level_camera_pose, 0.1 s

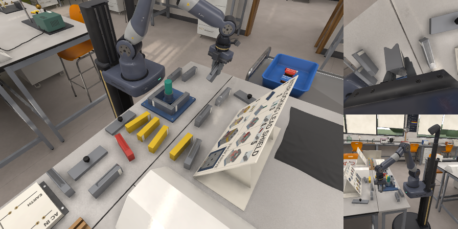R 213 532 821, -8 100 2, 67 6 -74, 25. Base. Camera 644, -2 72 70, 100 3 0
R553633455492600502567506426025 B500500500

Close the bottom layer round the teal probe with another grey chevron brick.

R542631454480597511541518410000
